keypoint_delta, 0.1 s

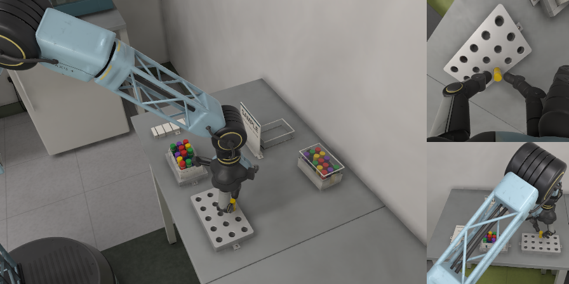R 8 842 661, 3 100 5, 37 -6 93, 24, tips 0 -25 176, 30 122 159, 0 22 178, -30 122 159. Base. Camera 910, -4 68 73, 100 5 0

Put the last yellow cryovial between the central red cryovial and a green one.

R500500500504500508497501491t500505500i500503497m500495500r500502498
